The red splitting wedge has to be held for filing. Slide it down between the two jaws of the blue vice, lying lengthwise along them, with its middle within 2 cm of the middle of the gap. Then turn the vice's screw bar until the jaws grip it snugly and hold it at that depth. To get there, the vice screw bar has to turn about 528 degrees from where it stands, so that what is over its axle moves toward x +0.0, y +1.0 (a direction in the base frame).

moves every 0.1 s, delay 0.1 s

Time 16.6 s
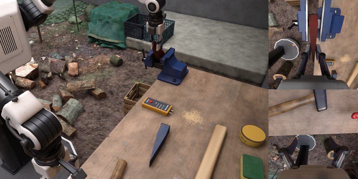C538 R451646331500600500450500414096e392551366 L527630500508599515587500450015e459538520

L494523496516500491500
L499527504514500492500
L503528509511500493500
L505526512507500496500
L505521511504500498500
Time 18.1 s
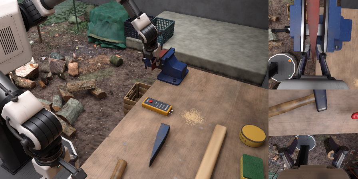C538 R451646331500600500450500414096e392550366 L529652502523589539586500449021e464548506

hold
L495495500
L491487493499500501500
L485476484495500502500
L480468478489500505500
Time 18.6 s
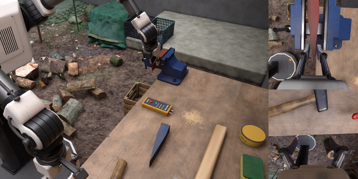C538 R452646332500600500450500414096e392550366 L528650501522590538586500449022e463546505

L481472479484501505500
R498499500 L488485485481502504500
L493497491480503503500
R501501501 L496502495479503502500
L495503495479503501500
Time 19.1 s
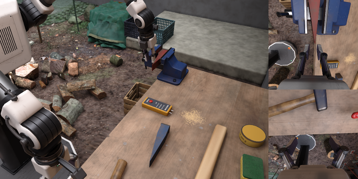C538 R451646331500600500450500414096e392550366 L521642493517598511585491447023e458537513

L494502495479503501500
R497498500 L492501495479503500500
L492501496479503500500
L492502496479504499500
L492502496479504499500
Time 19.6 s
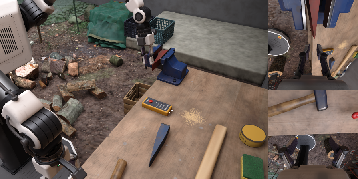C538 R451646332500600500450500414096e392550366 L519643490516595475582473449023e458539532

L490503497479503499500
L489502498479503498500
L488502498480502498500
L488503499480502497500
L487504500480502496500
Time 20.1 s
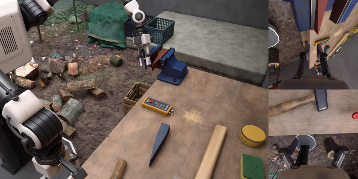C538 R451646332500600500450500414096e392550366 L515645489516580443579454459023e456548552

L486505501480501495500
L486506503480499494500
L486507505481497492500
L486508507482495491500
L487509509483494490500
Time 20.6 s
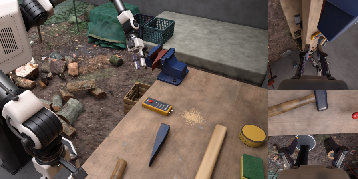C538 R451646332500600500450500414096e392550366 L509649490525555420573436479023e453564570

L490510512484492489500
L493510516485491489500
L495510520485491489477
L497509523485491489500
L499508527486489489500
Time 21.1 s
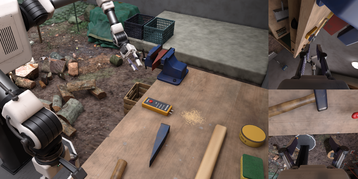C538 R451646332500600500450500414096e392551366 L505655497543525414562422508014e446582584

L501507530486488489500
L501506532487488489500
L501505532487489490500
L501504529489490491500
L501503523491492493500
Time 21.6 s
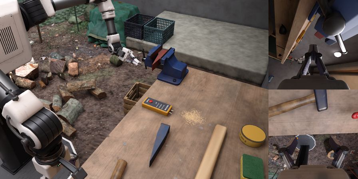C538 R451646332500600500450500414096e392551366 L507659513562496422543418537000e452588579

L500501515494494495500
hold
hold
L498498498499500500500
L498498499
